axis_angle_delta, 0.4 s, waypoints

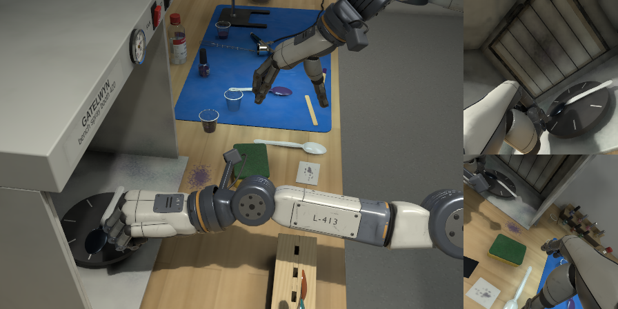R 531 -30 128, 0 0 -100, 100 0 0, 96, tips 15 -12 123, 21 106 124, 4 106 125, -13 107 122, -28 104 102. L 763 265 52, 57 9 -82, -81 -11 -58, 0, tips 22 -44 80, 17 -47 124, 6 -44 74, -10 -40 66, -22 -39 60. Camera 527 693 623, 12 -74 -66, -99 -15 -1

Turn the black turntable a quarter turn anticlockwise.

right position: 0.0 0.0 -0.1
left position: 0.2 -0.1 -0.3; rotation: -0.44 0.88 0.19 0.1; thumb: 0.1 0.0 0.0; index: -0.1 -0.3 0.1; middle: 0.0 0.0 0.1; ring: 0.0 0.0 0.0; little: 0.0 0.0 0.0
